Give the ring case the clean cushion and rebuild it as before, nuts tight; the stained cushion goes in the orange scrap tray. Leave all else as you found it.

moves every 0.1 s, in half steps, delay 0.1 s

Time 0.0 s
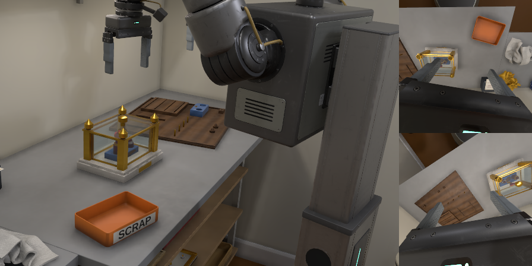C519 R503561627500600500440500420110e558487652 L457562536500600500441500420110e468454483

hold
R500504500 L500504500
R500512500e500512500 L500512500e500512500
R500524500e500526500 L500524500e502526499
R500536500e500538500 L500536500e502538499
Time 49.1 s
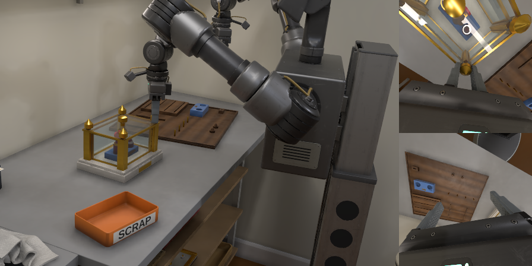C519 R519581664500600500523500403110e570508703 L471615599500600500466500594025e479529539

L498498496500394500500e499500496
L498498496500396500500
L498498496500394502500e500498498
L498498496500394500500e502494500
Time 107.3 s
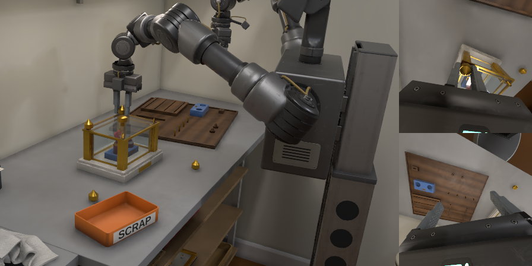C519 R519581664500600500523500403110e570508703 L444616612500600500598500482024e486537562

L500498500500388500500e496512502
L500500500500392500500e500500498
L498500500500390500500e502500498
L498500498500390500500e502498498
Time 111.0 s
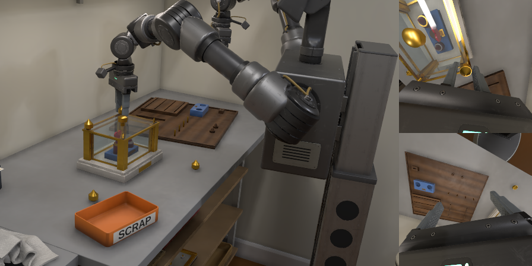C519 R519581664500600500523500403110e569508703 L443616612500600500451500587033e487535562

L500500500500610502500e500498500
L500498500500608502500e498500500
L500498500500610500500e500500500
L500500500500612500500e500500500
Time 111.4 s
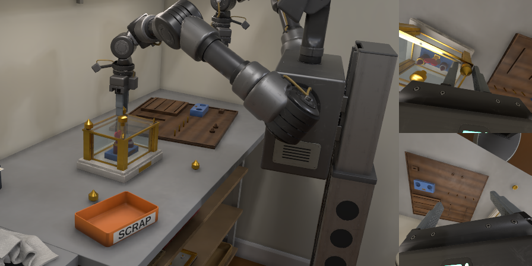C519 R519581664500600500523500403110e570508703 L443616611500600500529500596033e487535561

L500500500500610500500e500500500
L500500500500608500500e500500500
L500500500500610500500e500500500
L502500500500610500500e500498500
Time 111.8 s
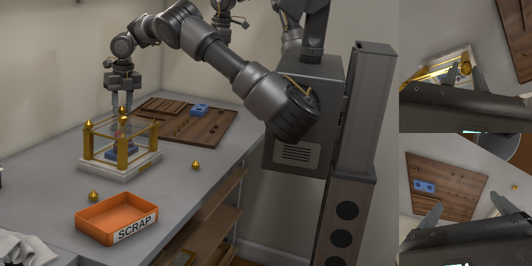C519 R519581664500600500523500403110e570508703 L443616612500600500594500533033e487535561

L502500500500610500500e500498500
L500500498500610502500e500498500
L500500498500610502500e498502500
L500500500500608500500
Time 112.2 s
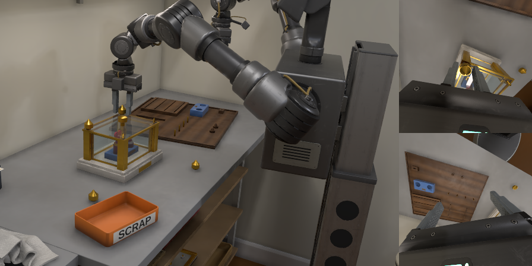C519 R519581664500600500523500403110e569508703 L443616611500600500593500462033e487534561

L500500500500608500500
L502498500498602500500
L502498500500566500500
L500500500500524500500
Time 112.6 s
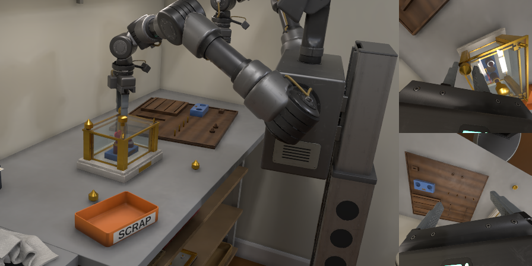C519 R519581664500600500523500403110e570508703 L444616612500600500532500405033e489531562

hold
hold
hold
hold
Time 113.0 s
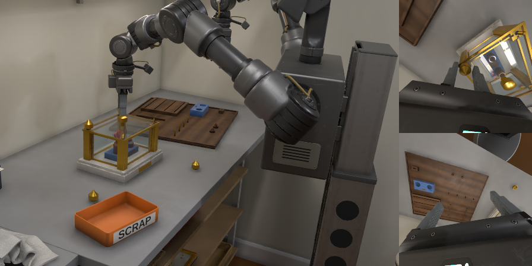C519 R519581664500600500523500403110e570508703 L443616612500600500528500404033e489531562

L500500500500494500487
L500500500500480500500
L500500500500444500500
L500498500500410500500
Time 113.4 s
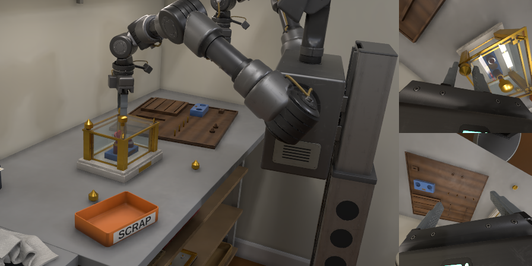C519 R519581664500600500523500403110e570508703 L443616612500600500546500411025e489532562

L500500498500392500493
L500500498502392500500
L500500498502392500500
L500498498500390500500e487532506
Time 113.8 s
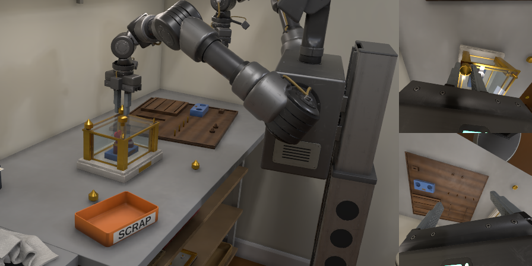C519 R519581664500600500523500403110e570508703 L444616612500600500593500463024e486535562

L500498498500390500500
L500500498500390500500e496512502
L500500498500390500500e502498500
L500500498500390500500e502496500
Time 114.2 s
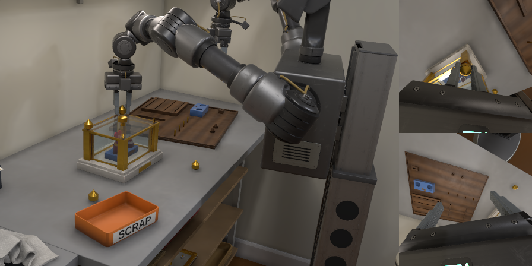C519 R519581664500600500523500403110e569508703 L444616612500600500590500543024e484540563

L500500498500390500500e502496498
L500500498502390500500e498500498
L500498498502390500500e498500498
L500498498500392500500e502498502
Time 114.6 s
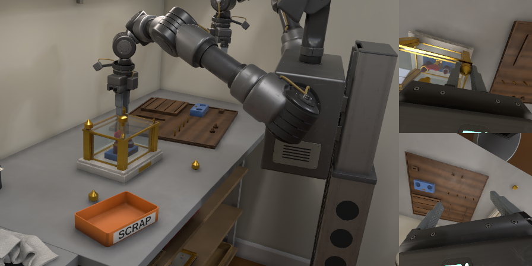C519 R519581664500600499523500403110e570508703 L444616612500600500530500596024e485540563

L500498498500390500500e502496500
L500498498500390500500e500498498
L500498498500390500500e500498498
L500498498500392500500e502498498
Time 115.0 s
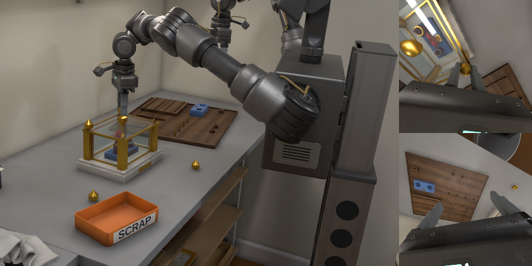C519 R519581664500600500523500403110e569508703 L444616612500600500450500587024e485540563

L500498498500392500500e502500498
L500498498500392500500e502498498
L500498498500390500500e502496498
L500498498500390500500e502496498
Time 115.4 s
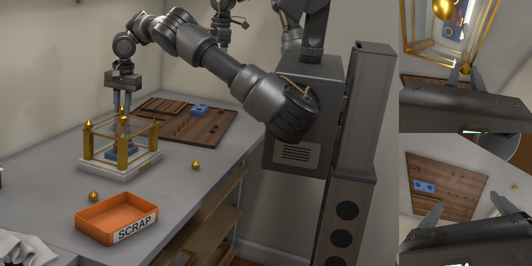C519 R519581664500600500523500403110e570508703 L444616612500600500403500522024e485540563

L500498498500390500500e499500496
L500498498500390500500e499500496
L500498498500392500500e499500496
L500498498500400500500
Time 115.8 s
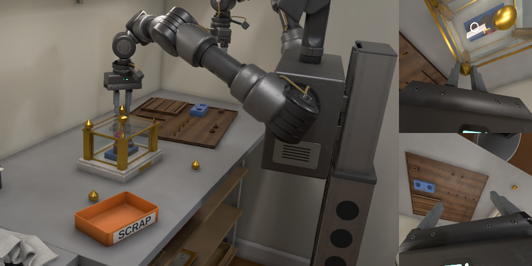C519 R519581664500600500523500403110e569508703 L443616612500600500418500443024e485540563

L500498498500438500500
L500498498500476500500e501496494
hold
hold
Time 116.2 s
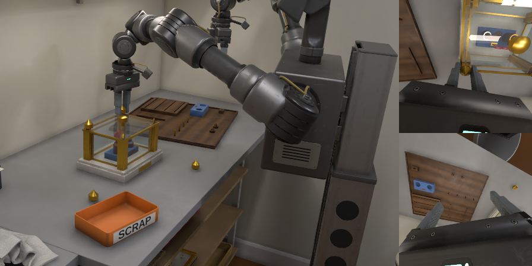C519 R519581664500600500523500403110e570509703 L443616612500600500445500416024e485541563

L500500498500508500510
L500500498500522500509
L500498498500556500500
L500498498500592500500
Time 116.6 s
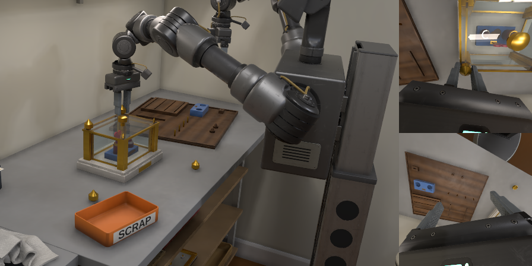C519 R519581664500600500523500403110e570508703 L443616612500600500436500423032e485540563

L502500498500608500500
L502500500500610500500
L500500500500610500500
L500500500500610500500e502494498
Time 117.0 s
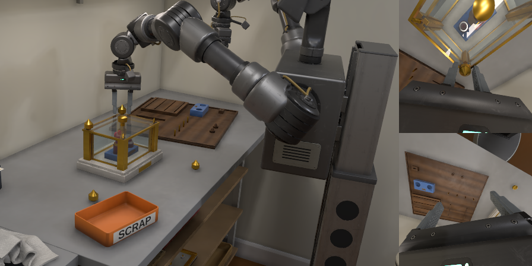C519 R519581664500600500523500403110e570508703 L443616611500600500400500503033e487535562

L500500500500610500500e498502498
L500500500500610500500e498502500
L500500500500610502500e500500500
L500500500500610502500e498502500
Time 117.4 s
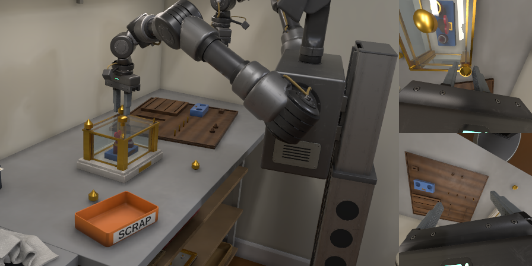C519 R519581664500600500523500403110e569508703 L443616611500600500426500568033e487535562

L500500500500610500500e500502500
L500500500500610500500e500500502
L500500500500610500500e500500500
L500498500500610500500e500500500
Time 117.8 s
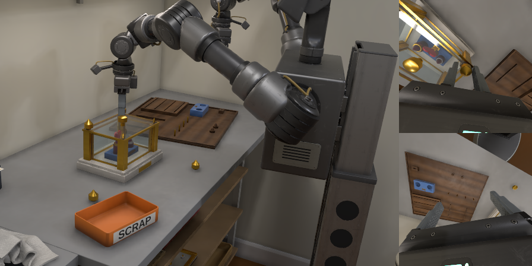C519 R519581664500600500523500403110e570508703 L443616612500600500510500599033e487535562

L502500500500610500500e500500500
L502500500500610502500e498500500
L500498498500608502500e500498500
L500500498500610500500e502496500
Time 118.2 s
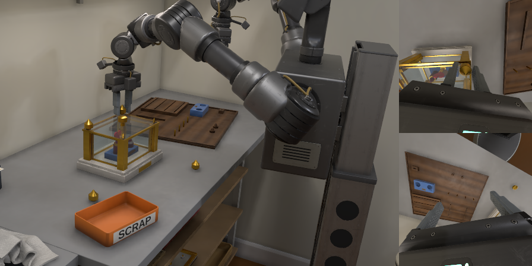C519 R519581664500600500523500403110e570508703 L444616612500600500580500560033e487535561

L500500500500610500500e500500502
L500500500500610500500e500500502
L500500500500610500500e500500500
L500500500500608500500e500500500
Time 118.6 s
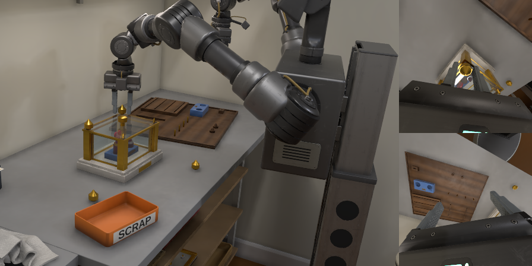C519 R519581664500600500523500403110e570508703 L443616612500600500598500483033e487535561

L500500500500610500500e500500500
L500500500500610502500
L500498500500612502500e508486499
L502498498498604500500
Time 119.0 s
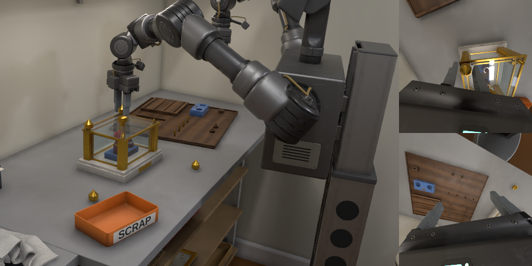C519 R519581664500600500523500403110e569508703 L443616612500600500554501416033e488533561

L502500500500566500500
L500500500
L498500498500502500500
hold
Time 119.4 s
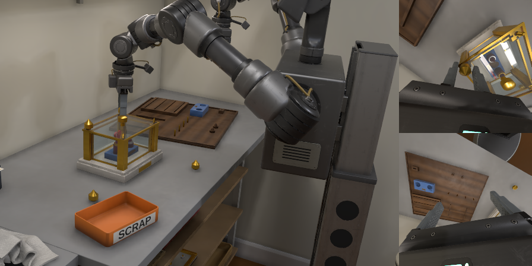C519 R519581664500600500523500403110e570508703 L443616611500600500528500404033e489532561

L502500500500498500487
L502498502500494500500
L500498500500482500500
L500498498500444500492
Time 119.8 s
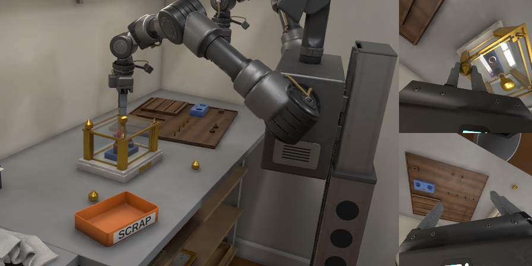C519 R519581664500600500523500403110e570509703 L444616612500600500534500406025e489532561

L500498498500408500500
L500498498500394500500
L500498498502392500500
L498498498502390500500
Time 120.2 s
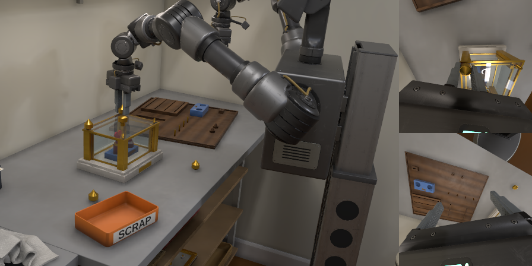C519 R519581664500600500523500403110e570508703 L444616612500600500583500445025e487535562

L498498498500390500500
L500498498500390500500
L500498498500390500500e496508502
L500498498500390500500e500498500
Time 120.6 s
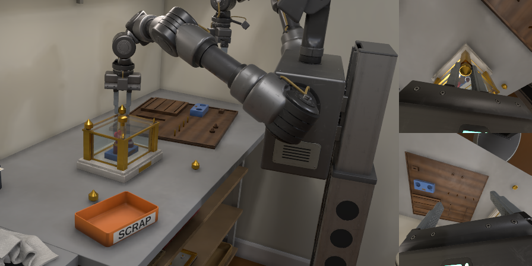C519 R519581664500600500523500403110e570508703 L444616612500600500594500533025e485540563

L500498498500388500500e502498500
L500498498500390500500e502498500
L500498498500390500500e502498498
L500498498500390500500e502498498
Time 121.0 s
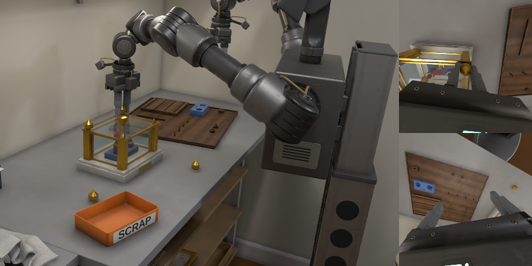C519 R519581664500600500523500403110e570508703 L444616612500600500539500592025e485540563

L500498498500390500500e500500498
L500498498502390500500e498498498
L500498498502392500500e498500498
L500498498500392500500e502498498
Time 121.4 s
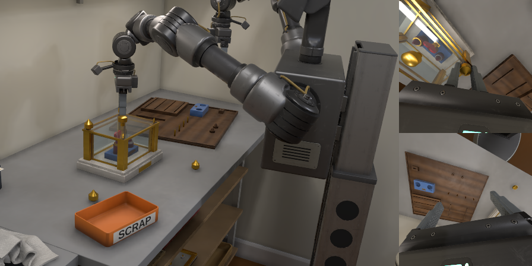C519 R519581664500600500523500403110e569508703 L444616612500600500469500595025e485540563

L500498498500390500500e502496500
L500498498500390500500e500498498
L500498498500390500500e500498498
L500498498500390500500e502498498
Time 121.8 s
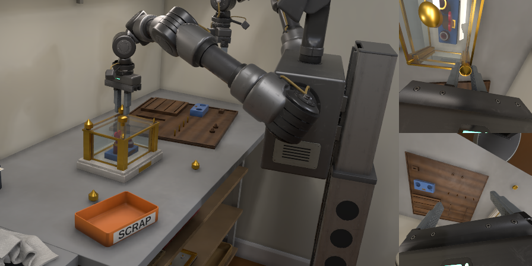C519 R519581664500600500523500403110e569508703 L444616612500600500409500542025e485540563

L500498498500390500500e502498498
L500498498500390500500e500502498
L500498498500390500500e500500498
L500498498500392500500e500500498
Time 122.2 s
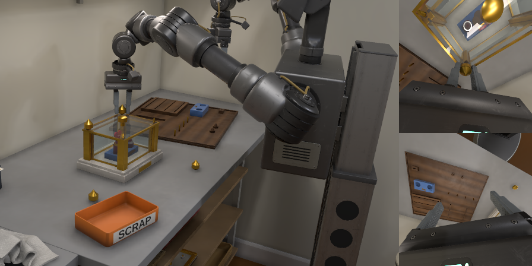C519 R519581664500600500523500403110e570508703 L444616612500600500408500462025e485540563

L500498498500398500500e500500498
L500498498500436500500
L500498498500476500500
hold
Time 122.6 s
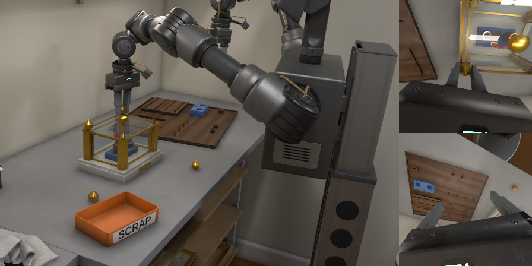C519 R519581664500600500523500403110e570508703 L443616612500600500445500417025e485540563

hold
L500498498500508502510
L500498498500522502508
L500498498500556500500
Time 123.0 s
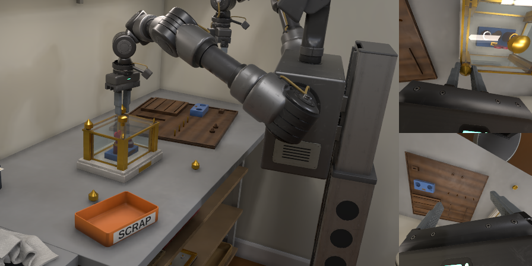C519 R519581664500600500523500403110e570508703 L443616612500600500442500418027e485540563

L502500500500592500500
L502500500500608500500
L502500500500610500500
L500500500500610500500
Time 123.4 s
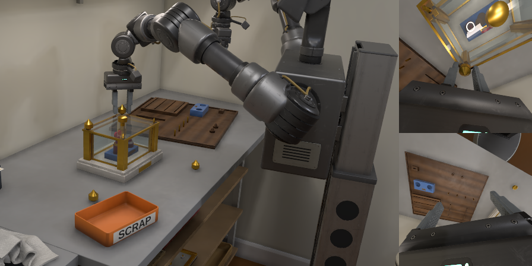C519 R519581664500600500523500403110e569508703 L443615611500600500404500472033e486537562

L500500500500610500500e504494501
L500498500500610500500e500502502
L500500500500608502500e498502500
L500500500500610502500e500500500
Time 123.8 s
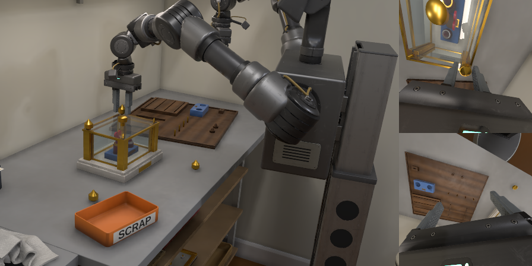C519 R519581664500600500523500403110e570508703 L443615611500600500414500551033e487535562

L500500500500610500500e500500502
L500500500500610500500e500498502
L500500500500610502500e500498500
L500500498500608502500e500498500
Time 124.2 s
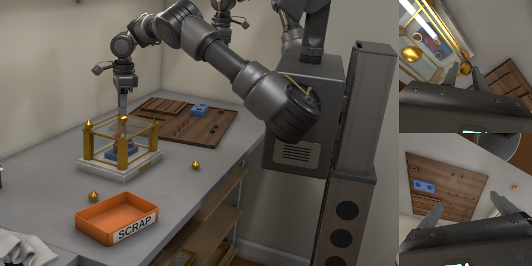C519 R519581664500600500523500403110e569508703 L443616612500600500489500599033e487535561

L500498498500610500500e500500500
L500500500500610500500e500500502
L500500500500610500500e500502502
L500500500500610500500e500502500
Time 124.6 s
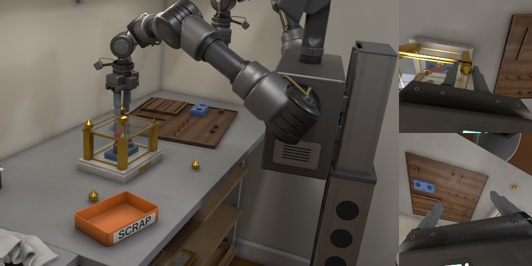C519 R519581664500600500523500403110e570509703 L443615611500600500566500575033e487535562

L502500500500608502500e498500500
L502500500500610502500e498500500
L500500500500612500500e500500502
L500500500498610500500e502500502
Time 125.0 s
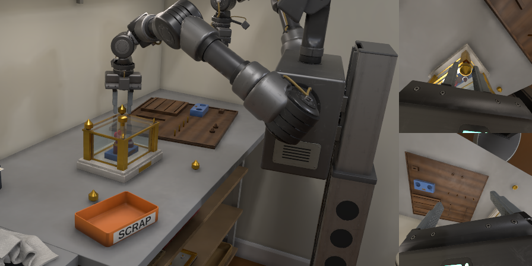C519 R519581664500600500523500403110e570508703 L444615612500600500599500514033e487535561

L500500500500610500500e502498500
L500498500500610500500e500498500
L500498498500610500500
L500500500500610500500
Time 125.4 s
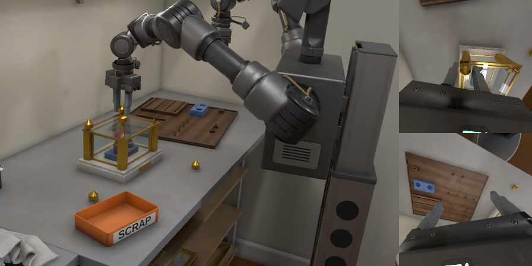C519 R519581664500600500523500403110e569508703 L443615612500600500570500429033e487534561

L502500498500602500500
L500498498500564500500
L500500500
hold
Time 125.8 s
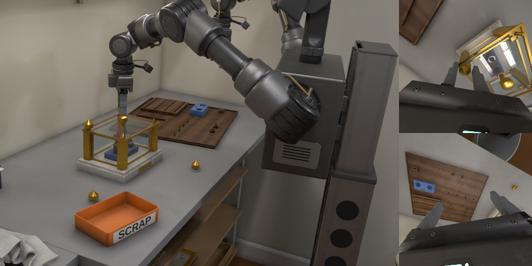C519 R519581664500600500523500403110e569508703 L443615611500600500528500404033e489531561

hold
L500500500500492500487
L500498500500480500500
L500498500500446500500
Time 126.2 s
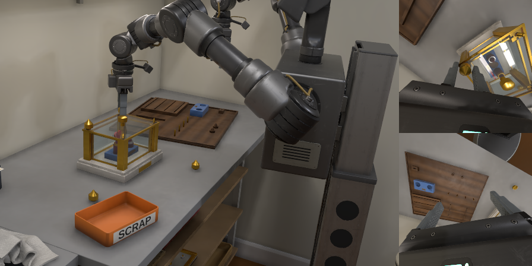C519 R519581664500600500523500403110e569508703 L443616612500600500532500405033e489531562

L500500498500410500500
L500500498500394500500
L500500498500390500500
L500500498500390500493e486530502
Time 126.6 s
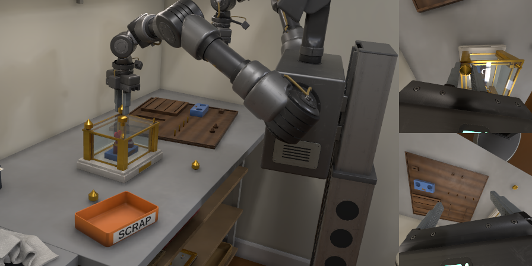C519 R519581664500600500523500403110e569508703 L444615612500600500583500444025e487534562

L500500498500390500504
L500500498500390500500
L500500498500390500500e496510501
L500500498500390500500e500500498
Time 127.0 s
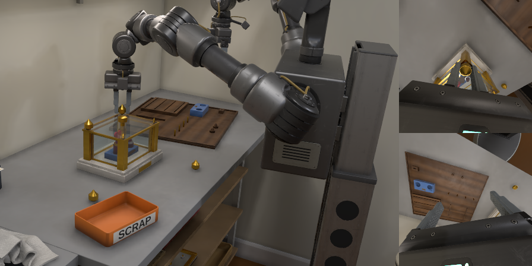C519 R519581664500600500523500403110e570508703 L444615612500600500594500534025e485540563

L500500498500390500500e500498498
L500500498500390500500e500500498
L500500498500390500500e500500498
L500500498500390500500e500500498
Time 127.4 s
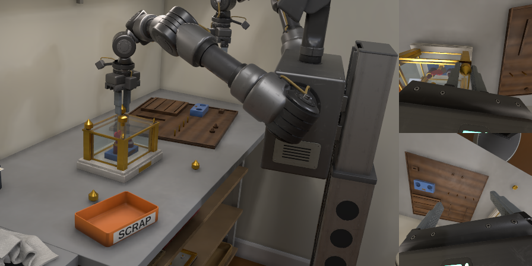C519 R519581664500600500523500403110e569508703 L444615612500600500540500592025e485540563

L500500498500390500500e502496498
L500500498500390500500e502498498
L500500498500392500500e500500498
L500500498500392500500e500500498
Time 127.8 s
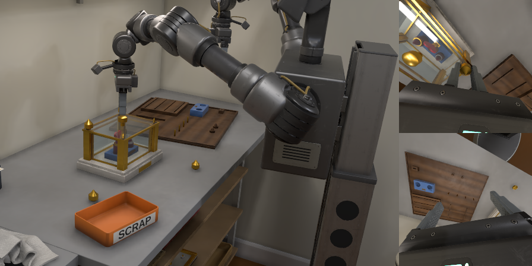C519 R519581664500600500523500403110e570508703 L444615612500600500459500591025e485540563

L500500498500392500500e500500498
L500500498500390500500e500500498
L500500498502390500500e498500496
L500500498502390500500e498500496
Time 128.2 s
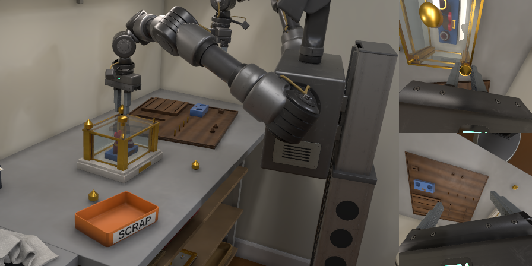C519 R519581664500600499523500403110e569508703 L444615612500600500405500532025e485540563

L500500498500390500500e500498498
L500500498500392500500e500498500
L500500498500390500500e500500500
L500500498500390500500e500500500
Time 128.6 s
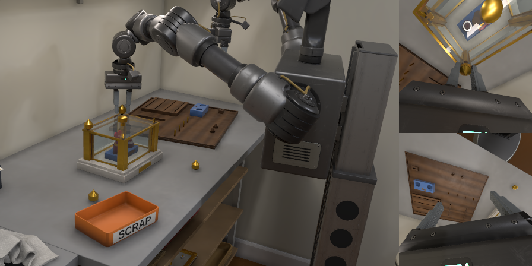C519 R519581664500600500523500403110e569508703 L444615612500600500407500462025e485540562

L500498498500398500500
L500496498500436500500e501502504
L500496498500476500500
L500496498
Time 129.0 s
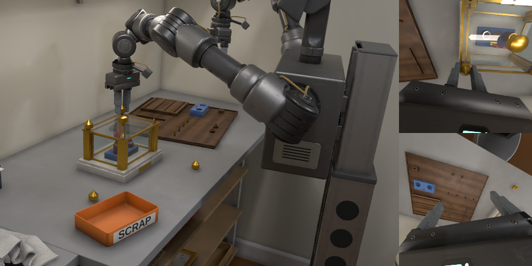C519 R519581664500600500523500403110e569508703 L443615612500600500445500417025e485540563

hold
hold
hold
L500476500
L499456496500504500500e520466501
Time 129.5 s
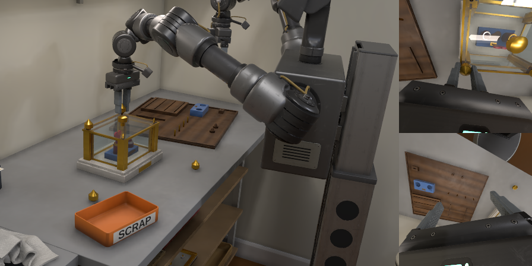C519 R519581664500600500523500403110e569508703 L443614612500600500445500417025e486539563

L497456476500518500500
L494470454500534500500
L489484441500544500500
L486494435500548500500
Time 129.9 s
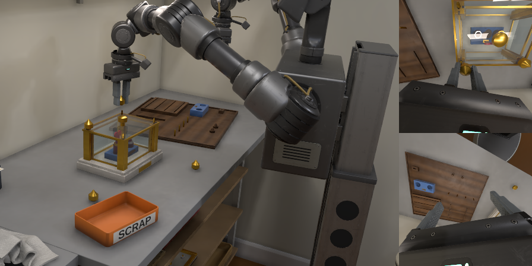C519 R519581664500600499523500403110e570508703 L443606607499600500434500424025e486532558

L485498431500554500500
L484498423500562500500
L483498415498566500500e485480425
L483500409498570500500e482488424
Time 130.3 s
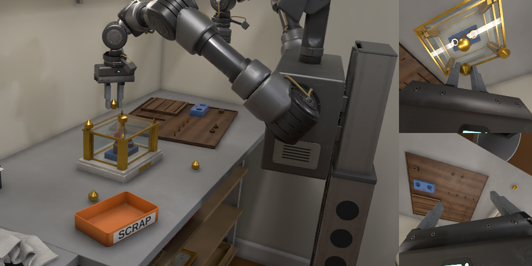C519 R519581664500600499523500403110e570508703 L439606590500600501407500463025e482525539

L483500409500572500500e484494423
L483500409500570500500e489496427
L483500411498570500500e491498429
L483500411498570500500e495496432
